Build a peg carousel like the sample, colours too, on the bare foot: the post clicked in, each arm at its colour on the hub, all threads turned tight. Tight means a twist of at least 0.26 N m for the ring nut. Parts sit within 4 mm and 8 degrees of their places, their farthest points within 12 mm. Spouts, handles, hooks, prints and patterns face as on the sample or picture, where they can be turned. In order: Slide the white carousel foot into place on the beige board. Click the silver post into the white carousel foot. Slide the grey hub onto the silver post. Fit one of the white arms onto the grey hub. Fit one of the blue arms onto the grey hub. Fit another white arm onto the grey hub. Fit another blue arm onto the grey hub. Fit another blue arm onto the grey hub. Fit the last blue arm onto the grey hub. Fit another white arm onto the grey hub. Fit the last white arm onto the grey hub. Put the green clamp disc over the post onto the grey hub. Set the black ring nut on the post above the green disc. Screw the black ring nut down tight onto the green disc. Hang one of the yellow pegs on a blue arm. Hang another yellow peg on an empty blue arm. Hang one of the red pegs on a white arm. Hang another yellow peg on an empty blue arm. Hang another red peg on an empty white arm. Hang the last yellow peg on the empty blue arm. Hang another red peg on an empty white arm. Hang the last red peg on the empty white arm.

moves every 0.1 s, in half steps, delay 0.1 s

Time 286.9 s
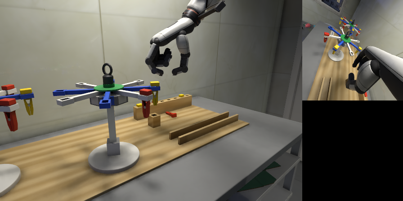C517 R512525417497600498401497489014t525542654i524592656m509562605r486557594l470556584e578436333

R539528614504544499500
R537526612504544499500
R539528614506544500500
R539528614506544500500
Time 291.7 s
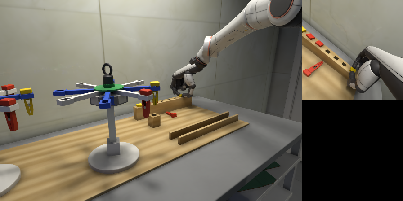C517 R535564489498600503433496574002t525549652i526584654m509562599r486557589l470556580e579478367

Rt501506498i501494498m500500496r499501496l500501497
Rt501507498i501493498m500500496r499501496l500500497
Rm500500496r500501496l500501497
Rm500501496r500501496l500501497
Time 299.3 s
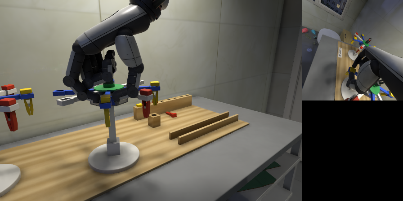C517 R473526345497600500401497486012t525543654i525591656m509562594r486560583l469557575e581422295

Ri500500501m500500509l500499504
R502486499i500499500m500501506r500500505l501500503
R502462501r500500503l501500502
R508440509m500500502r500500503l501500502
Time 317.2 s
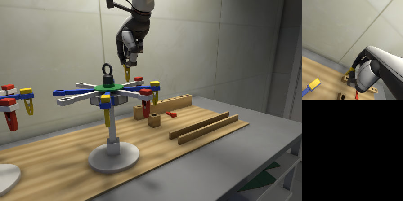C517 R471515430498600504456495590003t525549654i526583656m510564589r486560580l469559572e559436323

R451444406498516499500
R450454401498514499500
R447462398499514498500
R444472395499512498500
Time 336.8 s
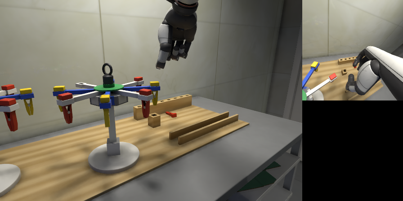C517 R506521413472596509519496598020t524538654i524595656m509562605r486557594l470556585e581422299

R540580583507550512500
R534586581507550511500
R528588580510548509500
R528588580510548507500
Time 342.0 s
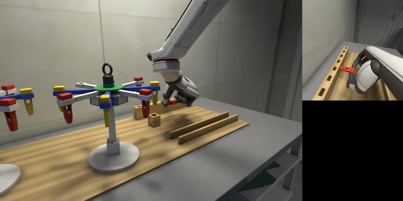C517 R520559454478587544585495552009t525544654i526585657m509564589r486560580l469559572e557446336

R463450476486480492500t500505499i500495498
R448442464481470486500t500503499i500496498
R438432456480464483500t501504499m500500501l501500501
R429422451479460481500t501505498i501495498
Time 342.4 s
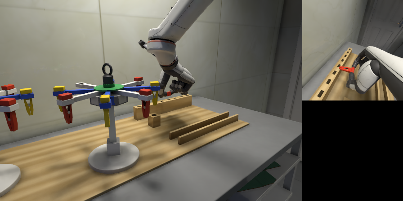C517 R510548447479593530574495567009t524544654i525585657m509564589r485561580l469559572e558441329

R426420448478458477500t501506498i501494498l501500500
R422420447478456475500t501507497i501494497m500500499
R421420445481456473500t501508497i501493496
R423422445483456472500i502492496
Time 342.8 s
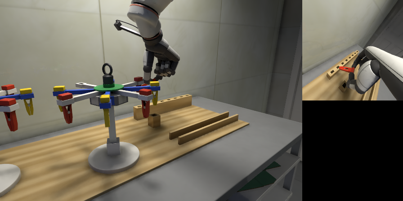C517 R495531434490599511550496587009t525544654i525584657m509564589r485561580l469559572e555439324

R421422445486456471500t501508497
R423430445488456471500t501509497
R428440447490458470500
R433448451493456469500
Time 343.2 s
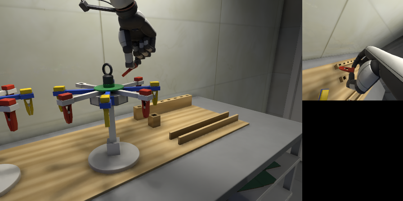C517 R478515422511599501518497598008t525544654i526584656m509564589r485561580l469559572e548442321

R437456452497456468500
R444468456501456469500
R448476457503456470500
R454484459505456468500
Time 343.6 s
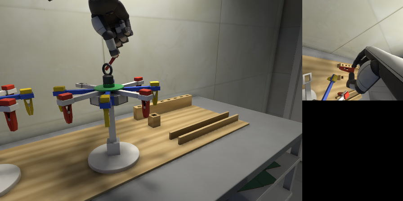C517 R466506412534594508484498599008t525544654i526584656m509564589r485561580l469559572e540446318

R456490459507456469500
R458492460511458472500
R458492460513456472500
R460494459516456474500
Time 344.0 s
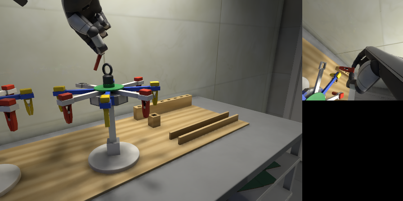C517 R456504405550582528453499588008t525544654i526584656m509564589r485561580l469559572e536446312

R463494457518456474500
R466494460519458479500
R469494464520460481500
R478498470517468486500
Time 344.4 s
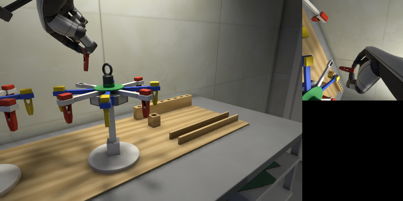C517 R448502398551566555427500568008t525544654i526584656m509564589r485561580l469559572e538442305

R484498478511478491500
R491508487506486493500
R498518493503492497500t501506498i500495498
R501524498t501503499i500497499
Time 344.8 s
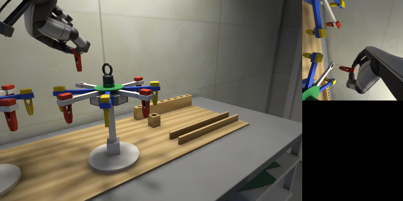C517 R444503394546557568417501556008t525544654i526584656m509564589r485561580l469559572e539441303

R502520499m500500501
R504512499l501500501
Rr500500501
hold
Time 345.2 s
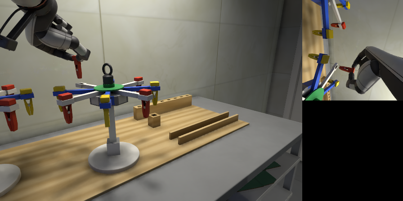C517 R444507394546557568417501555009t525544654i525585657m509564590r485561580l469559573e539441303

hold
hold
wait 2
R502506499501500502500
R505516497503500505500
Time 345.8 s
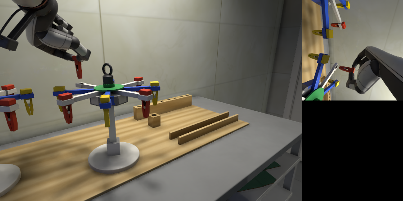C517 R444507394545557568417500556009t525544654i525585657m509564590r485561581l469559573e539441303

R505522497
R504522499
R504524499m500500501
R504524499
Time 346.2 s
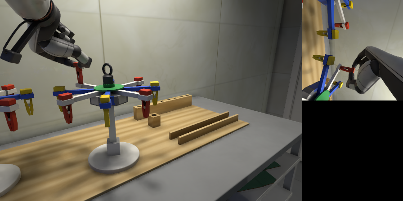C517 R444514394545557569417498556009t525544654i525585657m509564590r485561581l469559573e539441303

R502524499
R502526499
R502524499
R502524499
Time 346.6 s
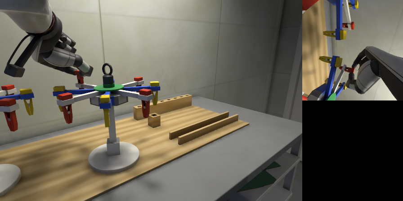C517 R444519394545557569417498556009t525544654i525585657m509564591r485561581l469559573e537443303

R502524499
R502520499
R505514497t501504499i501496498
R502502499
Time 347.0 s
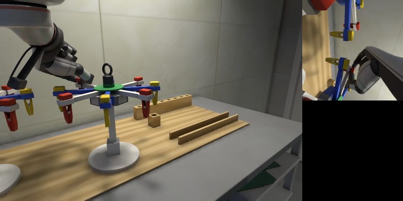C517 R444523394545557569417498555009t524544654i526585657m509564591r485561581l469559573e536444304

Rr500500499
Rt501505499i500494498m500500499
Rt501504499i500496498
Rt500501500i500499500
R504496499t500499500i500501500m500500501r500500501
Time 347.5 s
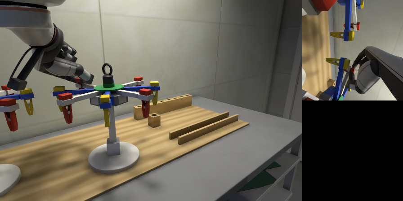C517 R444523394545557569417498555009t524544654i525585657m509564590r486561581l469559573e536444304

Rt500498500i500501500
R504494501t500498500i500502500
R502480501t500497500i500502500
R502462499t500495500i500507499m500499502r500499501l500499502
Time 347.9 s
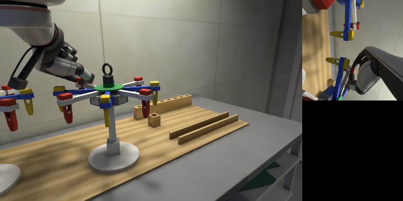C517 R444522394545557569417498556013t524542654i525588657m509564591r486561581l469559573e536443304

R501440498t500497500i499506499m500499507r500499503l501497504
R501428498t500500501m500500508r500496506l501497505
R502424499m500500509r500497506l501497505
R502424499m500499507r500499503l501498504
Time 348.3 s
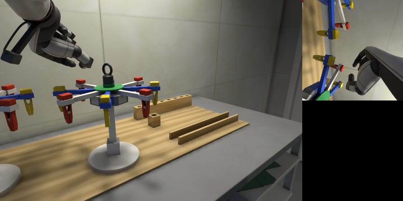C517 R444508394544557569417498555018t524539655i524594656m509563600r486557587l470555579e540440303

R502424499m500499505r500500503l501500502
R502428499r500500503l501500503
R502440499r500500503
R502458501m499500501r500500503l500500502
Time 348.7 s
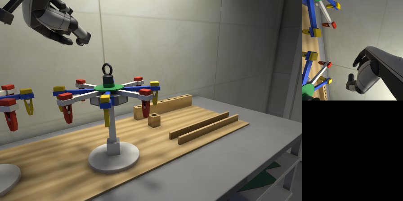C517 R444493394544558569417498555017t524540655i524594656m509562605r486557591l470554583e542438302

R502478501r500500503l500501502
Rm500500501
R502496499
hold
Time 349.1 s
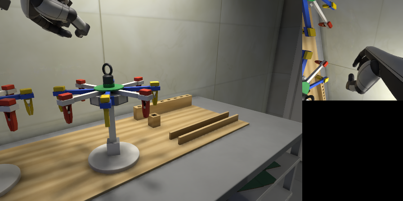C517 R444490394545558569417498556017t524540655i524594656m509561605r486557594l470555585e542438302

hold
hold
hold
hold
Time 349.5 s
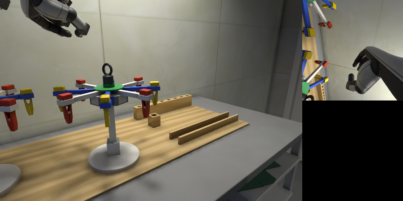C517 R444490394545557569417498556017t524540655i524594656m509562605r486557594l470555585e542438302

hold
hold
hold
hold
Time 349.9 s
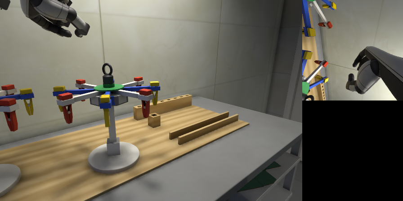C517 R444490394545557569417498556017t524540655i524594656m509562605r486557594l470555585e542438302

done
